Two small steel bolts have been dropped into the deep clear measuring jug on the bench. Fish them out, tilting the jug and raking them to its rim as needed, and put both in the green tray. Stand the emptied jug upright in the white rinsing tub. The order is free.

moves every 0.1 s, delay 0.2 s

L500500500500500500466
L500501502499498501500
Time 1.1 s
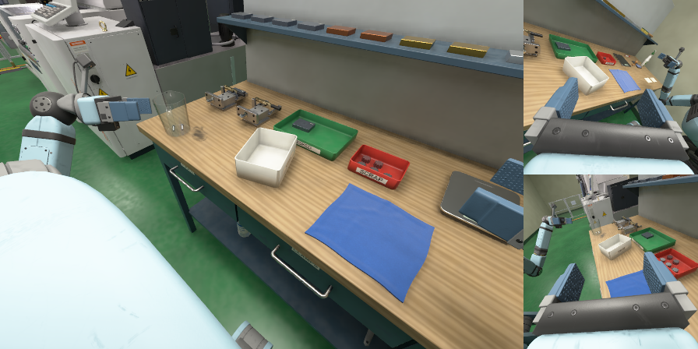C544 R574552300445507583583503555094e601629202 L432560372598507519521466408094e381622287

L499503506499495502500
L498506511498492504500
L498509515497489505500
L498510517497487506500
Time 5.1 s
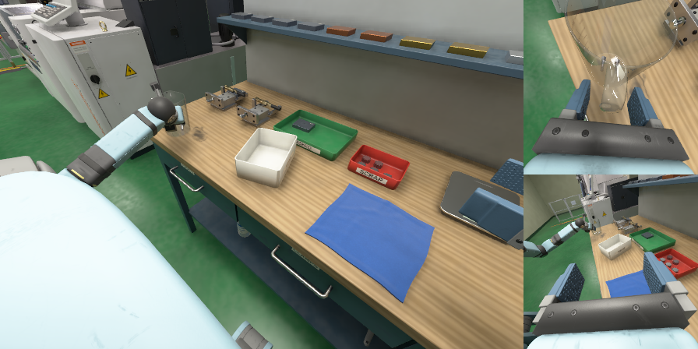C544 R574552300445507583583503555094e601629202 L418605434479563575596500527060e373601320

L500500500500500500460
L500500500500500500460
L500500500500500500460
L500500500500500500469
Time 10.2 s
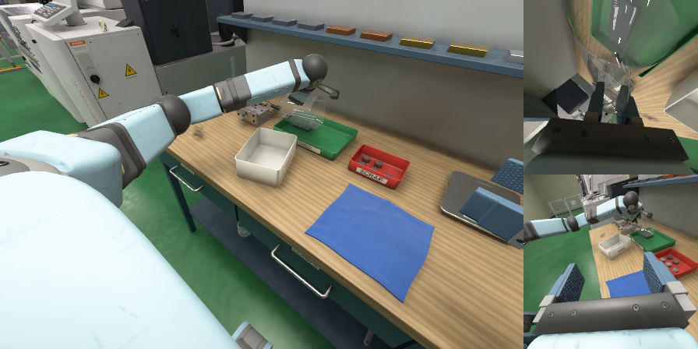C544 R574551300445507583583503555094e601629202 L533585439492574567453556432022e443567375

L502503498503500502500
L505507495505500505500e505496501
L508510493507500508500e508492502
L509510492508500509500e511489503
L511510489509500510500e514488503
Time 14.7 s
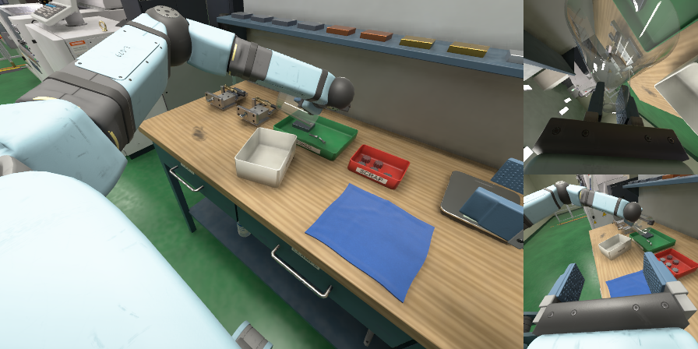C544 R574552300445507583583503555094e601629202 L532576421467543584458573446022e452526378

L488495488497494483500
L487495488498495483500
L487495488498495482500
L487495488497495482500
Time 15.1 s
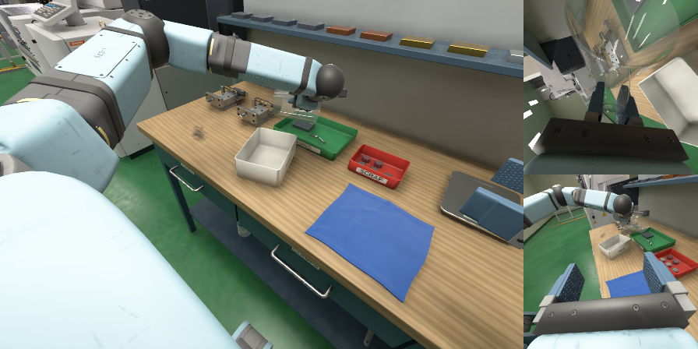C544 R574551300445507583583503555094e601629202 L526574416474555579483578440022e440527378

L487495488497495483500
L488496487497494483500
L488496487497494483500
L488497487498495482500
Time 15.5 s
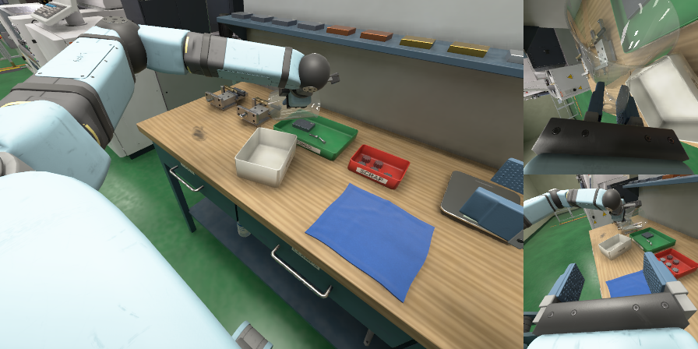C544 R574551300445507583583503555094e601629202 L521572411483564575506577436022e428530377

L487498488498495482500
L487499488497495483500
L488501487497495483500
L489502487497494482500
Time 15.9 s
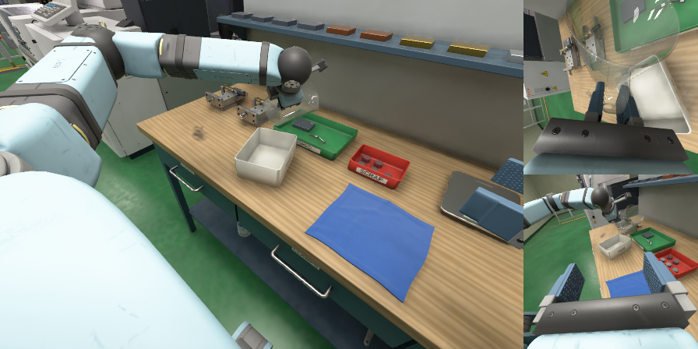C544 R574551300445507583583503555094e601629202 L516570405496570571532569435022e416533375

L489503487497494482500
L488504487497495483500
L488504487498495483500
L489505487498495482500
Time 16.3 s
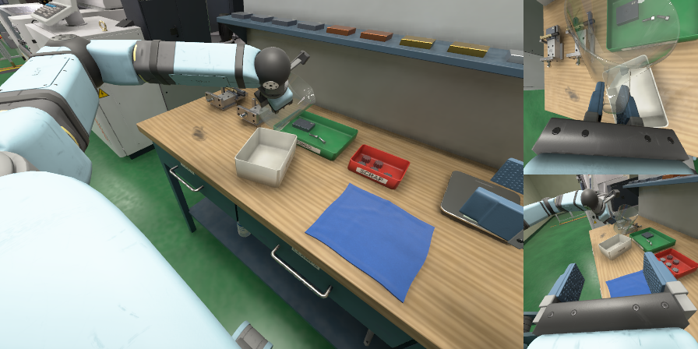C544 R574551300445507583583503555094e601629202 L510571399511573567557551435022e405536371

L489505487497495482500
L489506487497495483500
L489506487498495483500
L490508488498495483500
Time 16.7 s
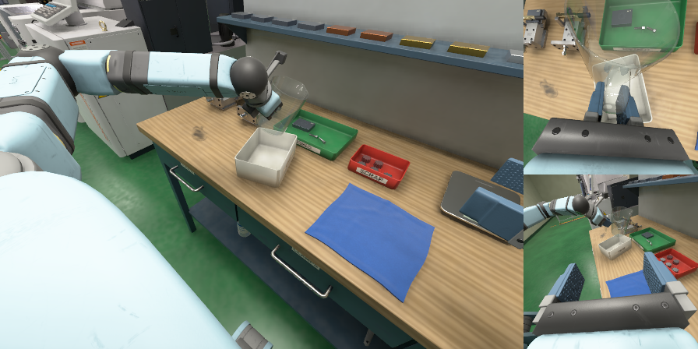C544 R574551300445507583583503555094e601629202 L505574393525571565573530439022e393539366

L491510489497495485500
L493516491498497489500
L495521494499498492500
L497527497499498495500
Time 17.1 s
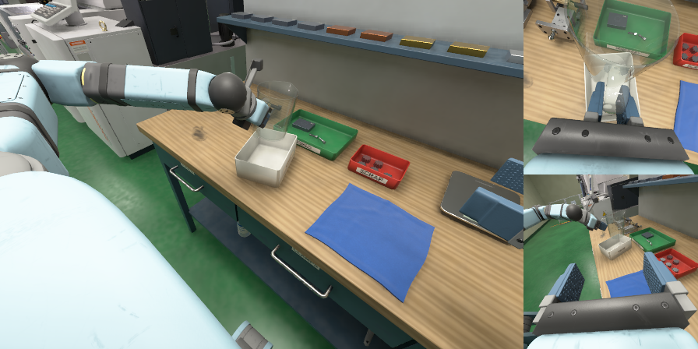C544 R574551300445507583583503555094e601629202 L500577388538566565583508444022e383541359

L498530498500499497500
L500531499
L500529500
L500525500
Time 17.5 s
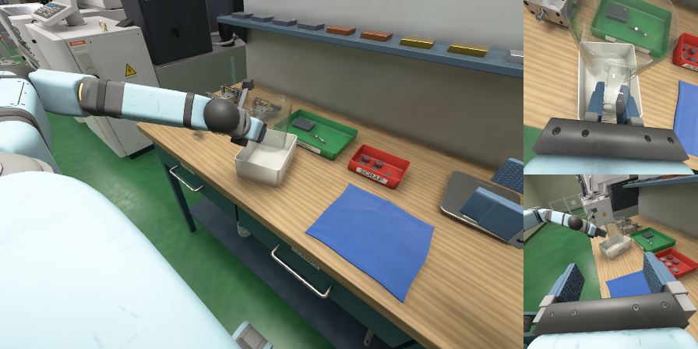C544 R574551300445507583583503555094e601629202 L499589386542563565584500446022e381543358

L500520499
L500515499
L499511500500500500500
L499507500
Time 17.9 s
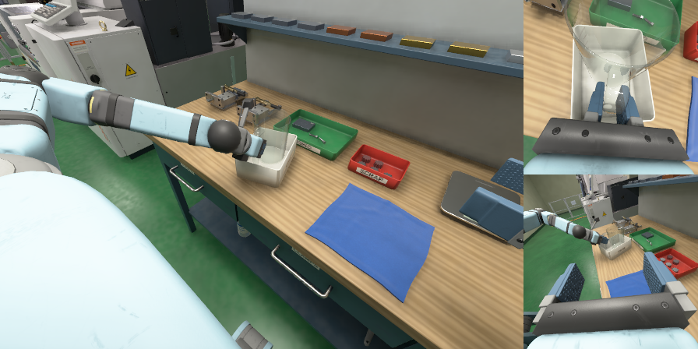C544 R574551300445507583583503555094e601629202 L499600386542563565584500446022e383546359

L500504500
L500502500e501498501
Le502497501
hold
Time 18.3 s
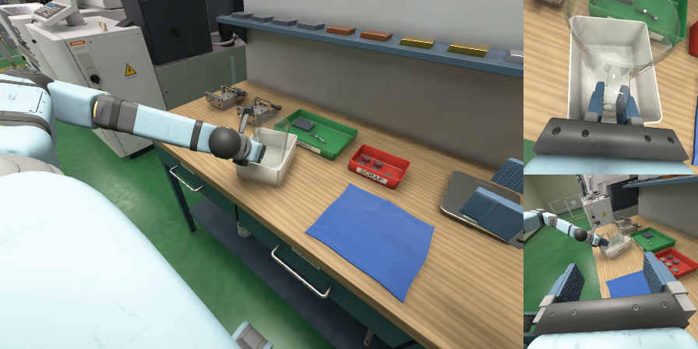C544 R574551300445507583583503555094e601629202 L499604386542563565584500446022e383547359

hold
L500500500500500500524
hold
hold
hold
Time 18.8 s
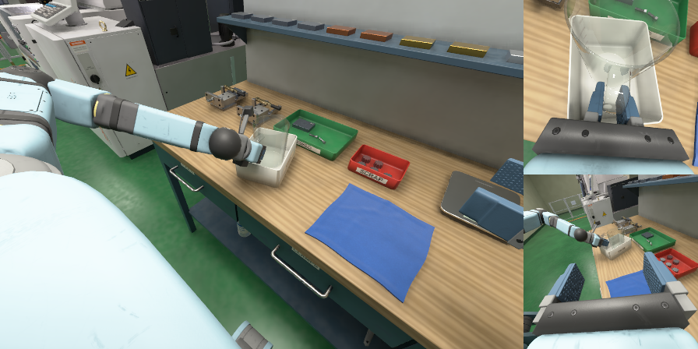C544 R574551300445507583583503555094e601629202 L499604386542563565584500446022e383546359

L500499499
L499494497
L496487494
L494478491
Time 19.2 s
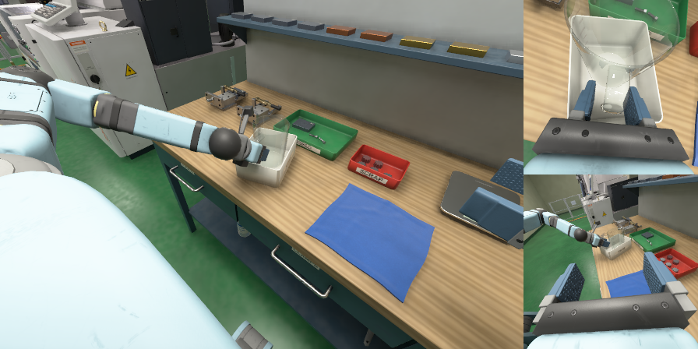C544 R574551300445507583583503555094e601629202 L499604386542563565584500446046e383546359

L492471488
L492465486
L491461486
L492460487
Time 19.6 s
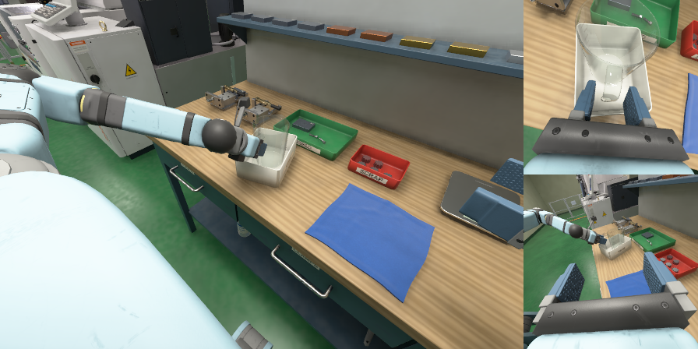C544 R574551300445507583583503555094e601629202 L496595382542563565584500446046e379544356

L493463489
L494470491
L496478493
L498488497
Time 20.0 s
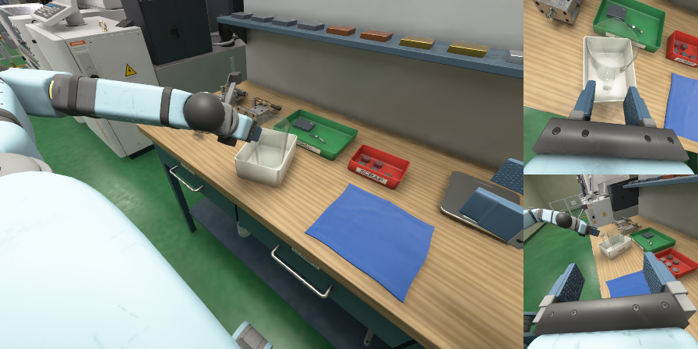C544 R574551300445507583583503555094e601629202 L493580377542563565584500446046e374541352

hold
hold
L500501500
hold
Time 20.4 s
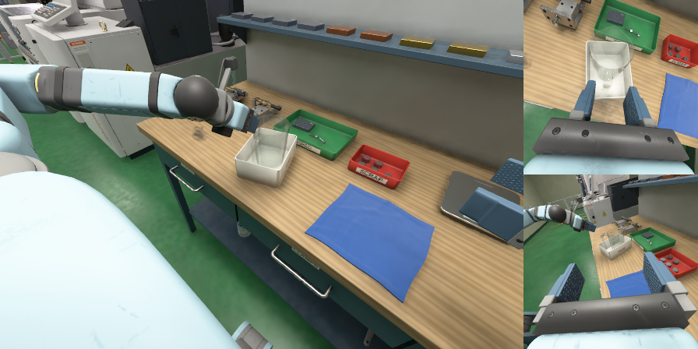C544 R574551300445507583583503555094e601629202 L491572374542563565584500446046e372540350

hold
hold
hold
hold
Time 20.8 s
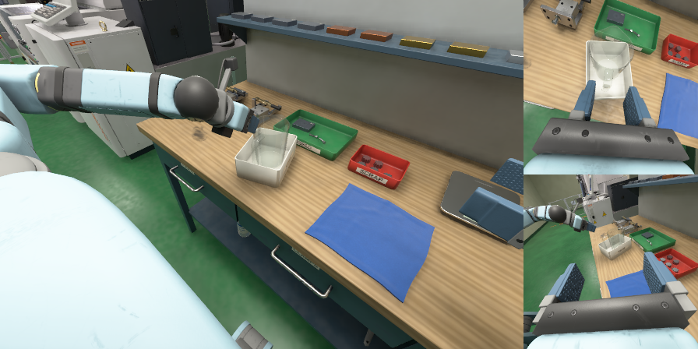C544 R574551300445507583583503555094e601629202 L491572374542563565584500446046e372540350

hold
hold
hold
hold
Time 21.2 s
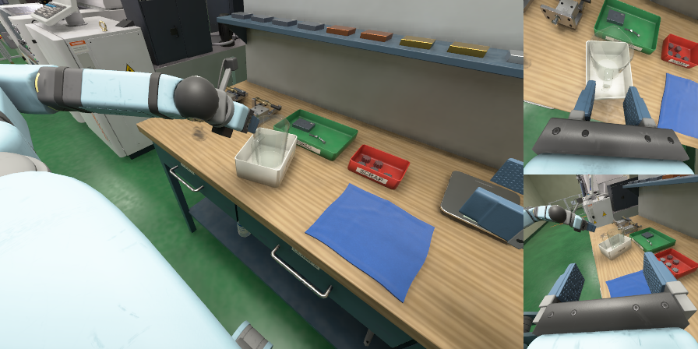C544 R574551300445507583583503555094e601629202 L491572374542563565584500446046e372540350

done
